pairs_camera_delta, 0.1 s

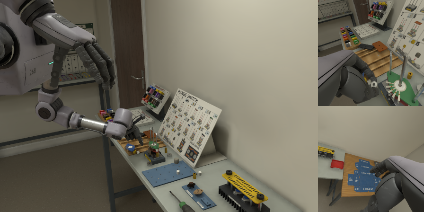R -156 -50 617, 4 94 33, 99 0 -12, 96, tips 15 -12 123, 26 105 124, 5 106 125, -16 106 122, -40 102 103. L -89 175 1496, 44 81 38, 30 26 -92, 2, tips 14 -33 125, 21 -57 126, 5 -44 68, -12 -41 61, -27 -39 55. Base. Camera 752, -4 -94 -33

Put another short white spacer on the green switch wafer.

R: position x=+0 y=+0 z=+0 | L: position x=+17 y=-36 z=-32 rotation rx=-0.4 ry=-8.9 rz=-3.2 grip=-1 thumb thumb_x=+2 thumb_y=-5 thumb_z=-1 index index_x=+0 index_y=+5 index_z=-2 middle middle_x=+0 middle_y=+0 middle_z=+1 ring ring_x=+0 ring_y=+0 ring_z=+0 little little_x=+0 little_y=+0 little_z=+0 | base forward=+0 left=+0 turn_left=+0.0
